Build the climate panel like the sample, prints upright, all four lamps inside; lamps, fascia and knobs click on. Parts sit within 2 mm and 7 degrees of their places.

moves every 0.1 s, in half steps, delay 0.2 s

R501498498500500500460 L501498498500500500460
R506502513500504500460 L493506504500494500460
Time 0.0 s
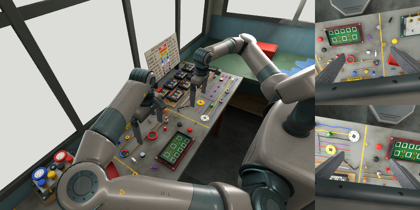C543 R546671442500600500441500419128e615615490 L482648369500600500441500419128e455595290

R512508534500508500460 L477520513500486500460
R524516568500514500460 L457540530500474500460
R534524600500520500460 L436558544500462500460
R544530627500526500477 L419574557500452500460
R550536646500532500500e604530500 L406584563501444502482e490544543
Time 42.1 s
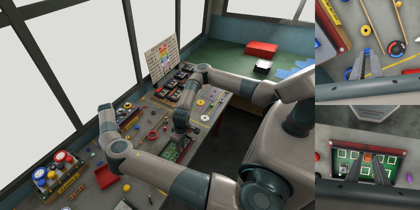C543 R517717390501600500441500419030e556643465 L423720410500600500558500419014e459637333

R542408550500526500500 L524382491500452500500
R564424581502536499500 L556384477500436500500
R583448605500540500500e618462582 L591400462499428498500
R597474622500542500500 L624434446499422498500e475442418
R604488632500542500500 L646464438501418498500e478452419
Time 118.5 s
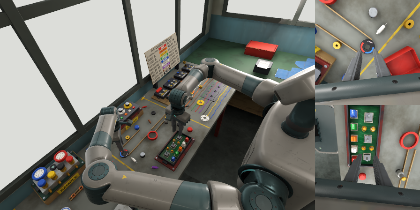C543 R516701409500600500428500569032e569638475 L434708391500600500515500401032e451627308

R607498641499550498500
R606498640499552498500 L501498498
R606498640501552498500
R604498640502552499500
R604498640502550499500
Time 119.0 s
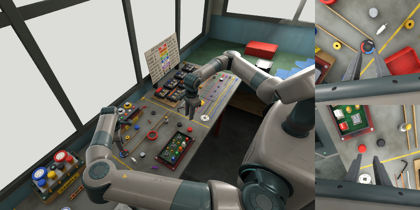C543 R536700438499600499456500590032e604638490 L434708391500600500515500401032e451627308

R604498640502550499500e662488498
R604498640502550499500e651486489
R604498640502552499500e640486481
R604498640500552500500e624488476
R604498640499552498500e611488473
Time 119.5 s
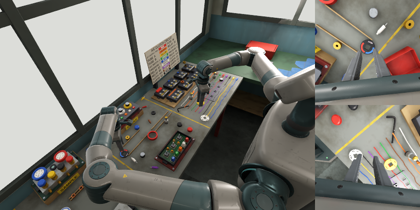C543 R557700466499600500491500600032e639636491 L434708391500600500515500401032e451627308

R604498640502550499500
R604498640502550499500
R604500640502552499500
R601502637502550499500
R594510626502548499500
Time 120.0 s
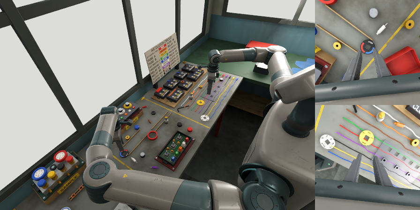C543 R578701495499600499527501596032e663634486 L434708391500600500515500401032e451627308

R582522609502542499500
R559536579502530499500
R537542547504520499500
R517534522
hold
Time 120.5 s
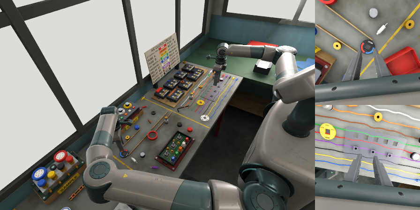C543 R596704520499600499556501583032e673633482 L434708391500600500515500401032e451627308

hold
R501498498500500500500
hold
hold
hold
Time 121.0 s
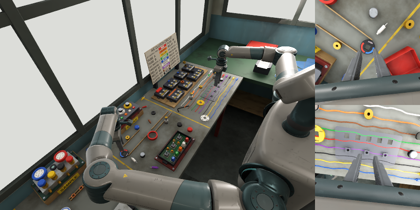C543 R598708523500600500559500581032e673634481 L434708391500600500515500401032e451627308

R499498496
hold
R496498493
R496496493
hold
hold
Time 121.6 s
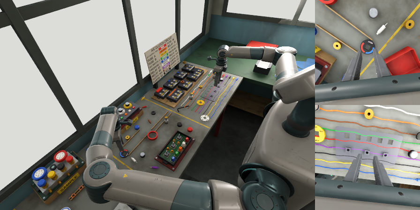C543 R598708523500600500559500581032e673634481 L434708391500600500515500401032e451627308

hold
R501510498
R501524498
R501546498
R501560498
R501564498
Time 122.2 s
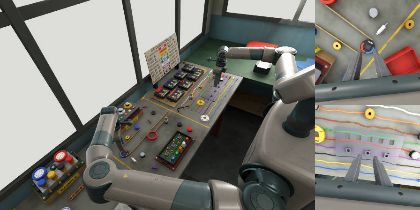C543 R598711522500600500559500581032e673634482 L434708391500600500515500401032e451627308

R501560498
R501546498
R499530496
R499518496
R499508496
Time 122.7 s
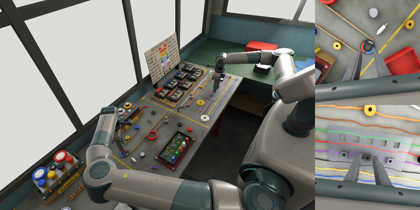C543 R598723522500600500559500581032e671637482 L434708391500600500515500401032e451627308

hold
R501500498
hold
hold
hold
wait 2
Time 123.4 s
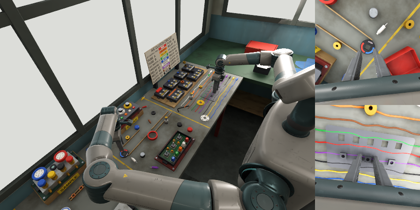C543 R598725522500600500559500581032e671637482 L434708391500600500515500401032e451627308

R501496498
R502496499
hold
hold
R501496498
hold
hold
R501496498500500500468
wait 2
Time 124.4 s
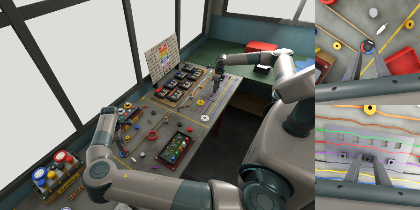C543 R598725523500600500559500581027e671637482 L434708391500600500515500401032e451627308

hold
R499486496
R499464496500498500500
R499440496500490500500
R499422498500476500500
R497412490500462500500
R491408484502454499500
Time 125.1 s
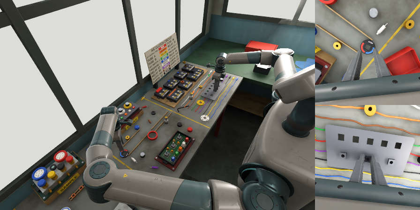C543 R598721523500600500558500581017e672636482 L434708391500600500515500401032e451627308

R480412468502450499500
R469424451500448500500
R458442435500446500500e480488510 Le504502505
R449460426500446500500
R444478418500446500500
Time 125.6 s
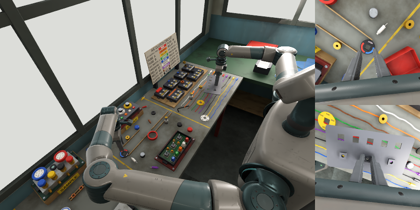C543 R595704519500600501531500595017e673634481 L434708391500600500515500401032e451627308

R442488417498446501500
R441494415498446501500
R441496415498446501500
R441498415500448500500
R441498415500448500500
